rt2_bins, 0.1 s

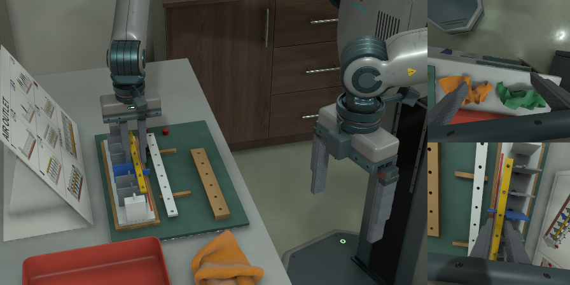R 646 -191 78, 0 0 -100, 96 -30 0, 24. L 521 373 278, 0 0 -100, 0 100 0, 128. Base. Camera 1111 943 958, -42 -71 -57, -86 52 0

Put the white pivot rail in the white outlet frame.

0 128 128 135 128 128 128 208 128 128 128 128 128 128 0 128 128 128
